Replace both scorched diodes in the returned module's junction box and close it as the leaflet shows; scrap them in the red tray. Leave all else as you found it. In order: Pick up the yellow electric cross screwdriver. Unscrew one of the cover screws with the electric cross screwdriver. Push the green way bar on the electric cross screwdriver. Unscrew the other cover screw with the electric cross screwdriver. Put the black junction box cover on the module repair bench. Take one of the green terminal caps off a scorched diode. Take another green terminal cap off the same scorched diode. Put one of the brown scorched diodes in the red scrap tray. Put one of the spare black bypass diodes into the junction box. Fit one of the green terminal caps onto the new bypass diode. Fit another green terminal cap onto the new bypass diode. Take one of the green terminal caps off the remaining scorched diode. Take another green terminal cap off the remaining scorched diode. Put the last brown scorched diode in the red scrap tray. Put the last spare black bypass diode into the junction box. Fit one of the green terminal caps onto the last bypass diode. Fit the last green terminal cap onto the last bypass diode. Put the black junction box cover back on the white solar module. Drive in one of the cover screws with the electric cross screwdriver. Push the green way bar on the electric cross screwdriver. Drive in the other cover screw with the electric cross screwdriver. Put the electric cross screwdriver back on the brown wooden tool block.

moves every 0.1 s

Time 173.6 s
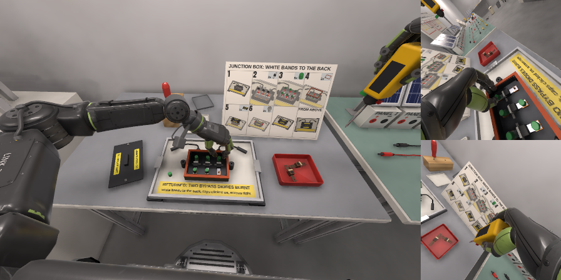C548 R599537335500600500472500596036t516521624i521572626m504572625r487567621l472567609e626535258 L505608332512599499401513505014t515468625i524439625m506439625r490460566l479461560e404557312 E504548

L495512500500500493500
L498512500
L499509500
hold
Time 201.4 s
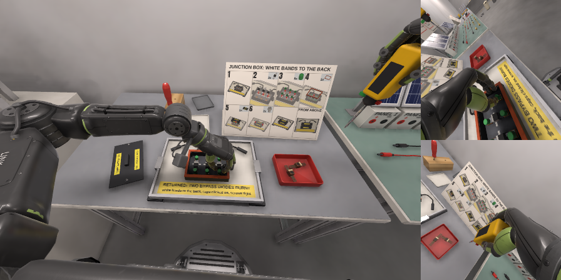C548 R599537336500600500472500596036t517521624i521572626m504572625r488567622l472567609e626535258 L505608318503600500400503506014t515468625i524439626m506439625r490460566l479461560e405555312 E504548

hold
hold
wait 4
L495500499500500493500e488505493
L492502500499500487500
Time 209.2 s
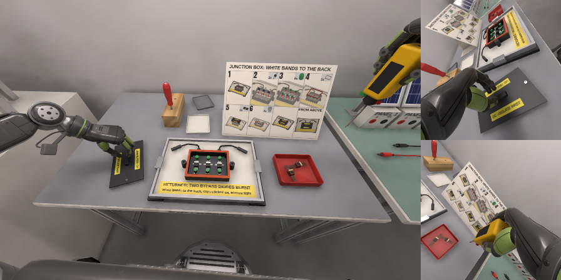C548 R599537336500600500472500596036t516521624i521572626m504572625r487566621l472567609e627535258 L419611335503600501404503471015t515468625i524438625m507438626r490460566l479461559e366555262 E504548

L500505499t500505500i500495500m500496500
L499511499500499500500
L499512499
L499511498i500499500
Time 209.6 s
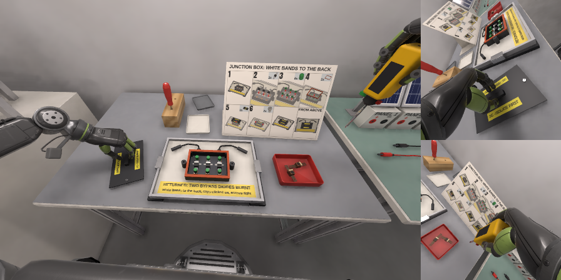C548 R599537336500600500472500596036t516521624i521572626m504572625r487566621l472567609e627535258 L419615335503600501405503470024t515473625i524434625m507434626r490460566l479461559e366555262 E504548

L500509498
L500507499
L500504499
hold
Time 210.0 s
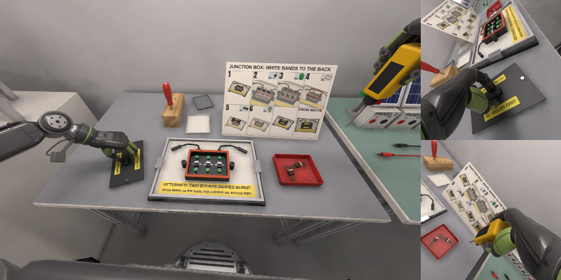C548 R599537336500600500472500596036t516521624i521572626m504572625r487566621l472567609e627535258 L419618335503600501405503470024t515473625i524434625m507434626r490460566l479461559e366556262 E504548

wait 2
Lt500494500i500505500m500506500
hold
Li500505500m500506500
Lt500495500i500505500m500506500
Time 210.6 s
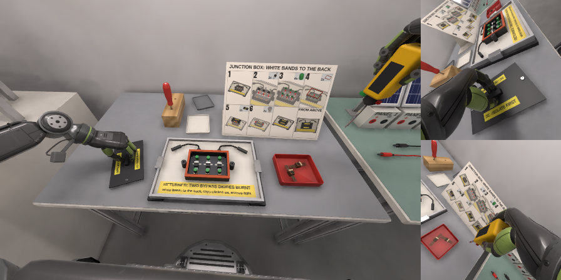C548 R599537336500600500472500596036t516521624i521572626m504572625r487566621l472567609e627535258 L419618335503600501405503470014t515468625i524438625m507440626r490460566l479461559e366556262 E504548

Lt500500499i500505500m500506500
Li500505500m499501499
Lt500494498i499502499m499504498
Lt501484496i499504498m499506497r500500498l500499499
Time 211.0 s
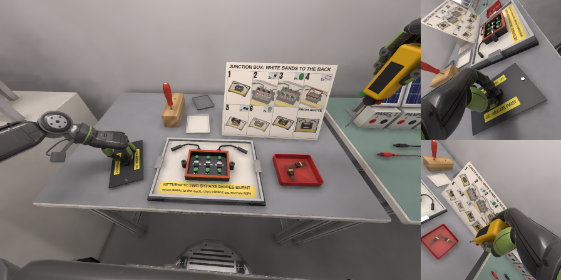C548 R599537336500600500472500596036t516521624i521572626m504572625r487566621l472567609e627535258 L419618335503600501405503470012t515469624i524443626m506442626r490460566l479461559e366556262 E504548

Lt502476493i498507497m499510496r500500497l501500497
Lt503476492i498509497m499511495l501499497
Lt502478492i498510496r500500497
Lm500512494r500500497l501500498
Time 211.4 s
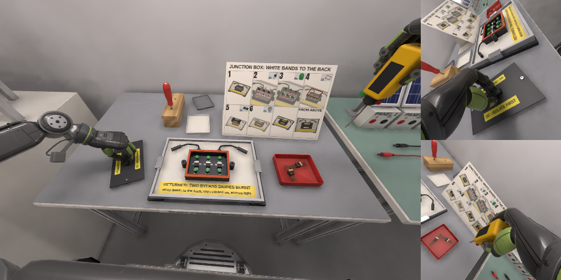C548 R599537336500600500472500596036t516521624i521572626m504572625r487566621l472567609e627535258 L419618335503600501405503470009t515465624i523442625m506442626r490460562l479460556e366556262 E504548

Ll500500498
Lr500500497l500500498
hold
L500497499r500499497l500499498
L500493499
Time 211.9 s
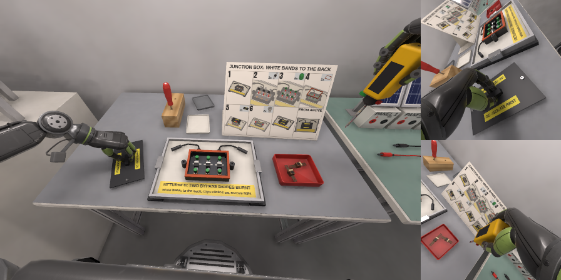C548 R599537336500600500472500596036t516521624i521572626m504572625r487566621l472567609e627535258 L419618335503600501405503470009t515466624i523442625m507442626r490460559l479460553e366556262 E504548

L500487499
L500482499r500499499l500499498
L506476498500497500500
L515471497500492500500
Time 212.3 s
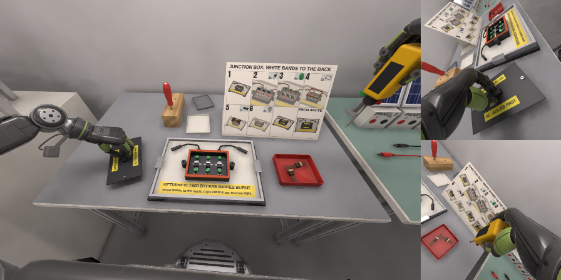C548 R599537336500600500472501596036t516521624i521572626m504572625r487566621l472567609e627535258 L420611335503600501405503469009t515466624i523442625m507442626r490458557l478459551e366555261 E504548

L526465496500487500500r499499499
L537457496501483499500
L546457494501479499500
Re500499500 L552466493500477499500e505492519
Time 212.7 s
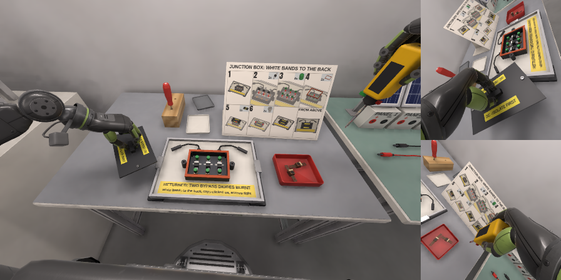C548 R599537336500600500472500596036t516521624i521572626m504572625r487566621l472567609e627535258 L432597334503600502413503451009t515466624i523442625m507442626r490458556l478459551e366553262 E504548

L555478493499476499500
L557488494500476499500
L558497493500476499500
L561500492500475499500
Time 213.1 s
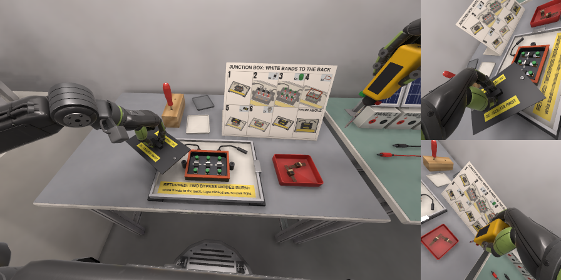C548 R599537336500600500472501596036t516521624i521572626m504572625r487566621l472567609e627536258 L458590331501600503438503421009t515466624i523442625m507442626r490458556l478459551e373550279 E504548

L564503492500473499500
L565511492500472499500
L561520492500472499500e584504567
L551523493500476499500e578506548
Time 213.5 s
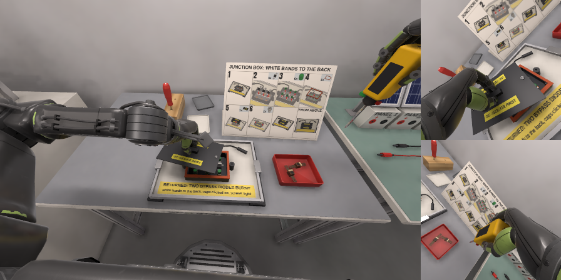C548 R599538336500600499472501596036t516521624i521572626m504572625r487566621l472567609e626536258 L485596327500600503474503403009t515466624i523442625m507442626r490458556l478459551e401551310 E504548

L538522494501481499500
L520519495500489499500
L507514497500495499500
L500508499
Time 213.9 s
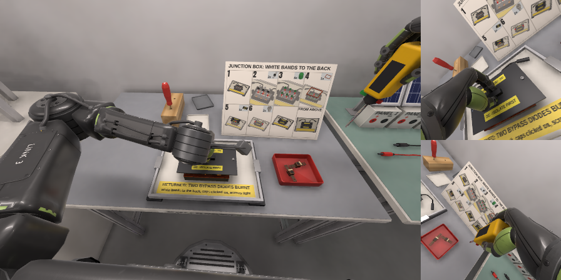C548 R599537335500600500472500596036t516521624i521572626m504572625r487566621l472567609e626535258 L495603326500600503493503400009t515466624i523442625m507442626r490458556l478459551e418554318 E504548

L499502499500500500500
hold
hold
hold
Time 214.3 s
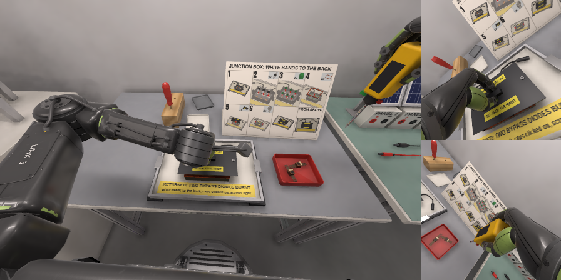C548 R599537336500600500472500596036t516521624i521572626m504572625r487566621l472567609e626535258 L496604326500600503493503400009t515466624i523442625m507442626r490458556l478459551e419555318 E504548

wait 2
Rt501534489m500488496r501496499
hold
L498499499
hold
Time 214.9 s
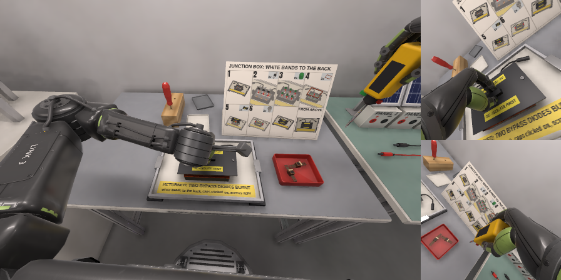C548 R599537336500600500472500596036t516521624i521572626m504572625r488567621l472567609e626535258 L495604326500600503493503400009t515466624i523442625m507442626r490458556l478459551e419555318 E504548

hold
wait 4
L498501499
L497504499500499500500t501479492
L497504499
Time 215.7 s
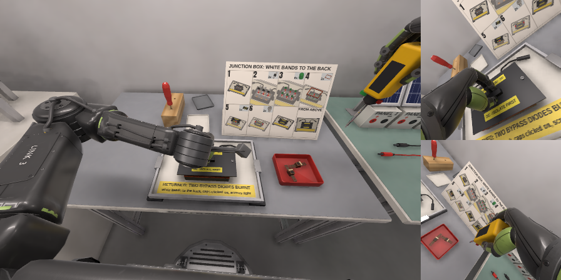C548 R599537336500600500472500596036t516521624i521571626m504572625r488567621l472567609e626535258 L495605326500600503493503400009t515466624i523442625m507442626r490458556l478459551e418555318 E504548

L498503499
L498503499
L499503499
L499503499
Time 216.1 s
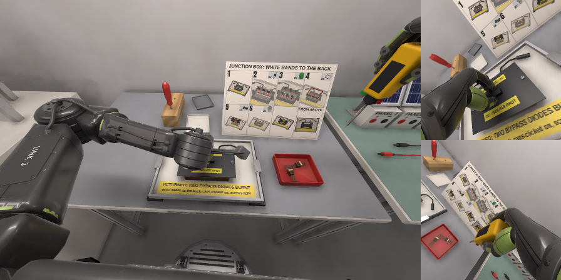C548 R599537336500600500472500596036t516521624i521572626m504572625r488567621l472567609e626535258 L495607326500600503494503400009t515466624i523442625m507442626r490458556l478459551e418557318 E504548

L499503499
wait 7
L499501499t500489497i499505499m499506498
Lt500499500i500501500m500501500
Lt500502500i500498500m500498500
Lt500504500i500496500m500496500
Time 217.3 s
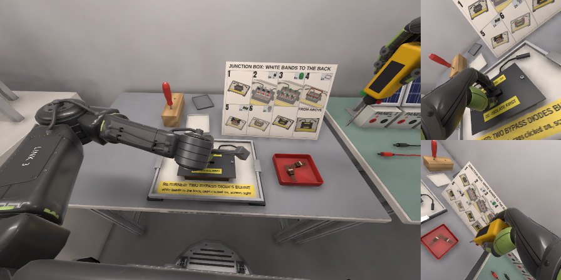C548 R599537336500600500472500596036t516521624i521571626m504572625r488567621l472567609e626535258 L495608326500600503494503400011t515467625i524441626m507441626r490458556l478459551e418557318 E504548

Lt500510499i500489499m500488499r500501502l500501501
Lt500524499i500481500m500480499r501503503l501502505
Lt501534498i500476500m500477499r500502506l500501504
Lt501532498m500482500r500501504l500501503
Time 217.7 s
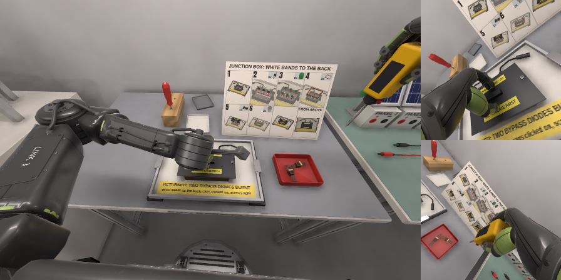C548 R599537336500600500472500596036t516521624i521572626m504572625r488567621l472567609e626535258 L495608326500600503494503400049t515486624i524422625m507422625r490460560l478460554e418557318 E504548

Lt501524497m500491500r500500503l500501504
Lr500500502l501501504
R492499498500501500500 Lt501497501r500500502l501500504
R479502497500503500500 Lt499488503r500500502l501500502
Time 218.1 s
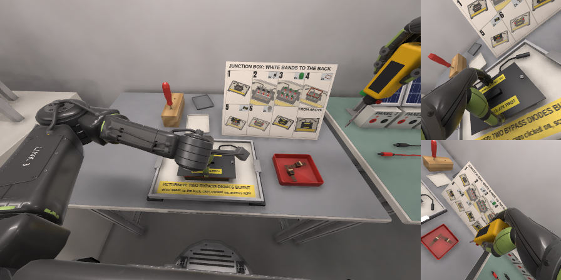C548 R598537335500600499473500596036t516521624i521571626m504572625r488567621l472567609e626535258 L495608326500600503494503400080t516508622i524413625m507413625r490460563l479461559e418557318 E504548

R463505496500506500500 L498494499t499486503r500500502
R448508495500509500500e497494507 L498485499t499488502r500500502
R439510494500510500500e494490512 L497479500500501496500
R435511493500510500500e489487520 L494478501499502490500t500498500
